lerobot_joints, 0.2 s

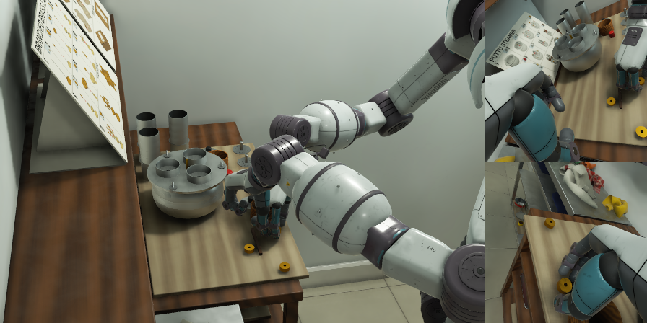R joints 38 25 -47 109 47 -71 -16, 538 57 32, -1 0 -100, 36 93 0, 33, tips 22 31 153, 34 84 155, 9 84 155. L joints 42 63 -31 118 70 -64 -2, 594 279 206, 0 0 -100, -74 67 0, 18, tips 24 -32 133, 25 -85 135, 9 -55 93. Torso joints 539. Base. Camera 452 1608 1174, 10 -85 -52, -99 -12 1
{"right_j1.pos": 38.4, "right_j2.pos": 24.8, "right_j3.pos": -46.8, "right_j4.pos": 109.1, "right_j5.pos": 46.8, "right_j6.pos": -70.9, "right_j7.pos": -16.3, "right_grip.pos": 27, "right_thumb_x.pos": 22.0, "right_thumb_y.pos": 31.1, "right_thumb_z.pos": 153.1, "right_index_x.pos": 33.6, "right_index_y.pos": 83.8, "right_index_z.pos": 154.5, "right_middle_x.pos": 8.7, "right_middle_y.pos": 84.4, "right_middle_z.pos": 154.6, "left_j1.pos": 41.6, "left_j2.pos": 62.7, "left_j3.pos": -31.5, "left_j4.pos": 118.4, "left_j5.pos": 69.7, "left_j6.pos": -63.7, "left_j7.pos": -2.0, "left_grip.pos": 15, "left_thumb_x.pos": 24.3, "left_thumb_y.pos": -31.6, "left_thumb_z.pos": 133.4, "left_index_x.pos": 25.4, "left_index_y.pos": -84.9, "left_index_z.pos": 135.0, "left_middle_x.pos": 8.7, "left_middle_y.pos": -54.6, "left_middle_z.pos": 93.1, "t1.pos": 539.5, "forward.pos": 0.0, "left.pos": 0.0, "turn_left.pos": 0.0}

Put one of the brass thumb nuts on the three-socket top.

{"right_j1.pos": 38.3, "right_j2.pos": 24.8, "right_j3.pos": -46.8, "right_j4.pos": 109.1, "right_j5.pos": 46.8, "right_j6.pos": -70.9, "right_j7.pos": -16.3, "right_grip.pos": 22, "right_thumb_x.pos": 21.0, "right_thumb_y.pos": 34.6, "right_thumb_z.pos": 153.1, "right_index_x.pos": 33.6, "right_index_y.pos": 79.8, "right_index_z.pos": 154.5, "right_middle_x.pos": 8.7, "right_middle_y.pos": 79.9, "right_middle_z.pos": 154.6, "left_j1.pos": 41.6, "left_j2.pos": 62.7, "left_j3.pos": -31.5, "left_j4.pos": 118.4, "left_j5.pos": 69.7, "left_j6.pos": -63.7, "left_j7.pos": -2.0, "left_grip.pos": 15, "left_thumb_x.pos": 24.5, "left_thumb_y.pos": -32.2, "left_thumb_z.pos": 134.1, "left_index_x.pos": 25.0, "left_index_y.pos": -85.6, "left_index_z.pos": 135.1, "left_middle_x.pos": 8.7, "left_middle_y.pos": -54.6, "left_middle_z.pos": 93.2, "t1.pos": 539.5, "forward.pos": 0.0, "left.pos": 0.1, "turn_left.pos": 0.0}
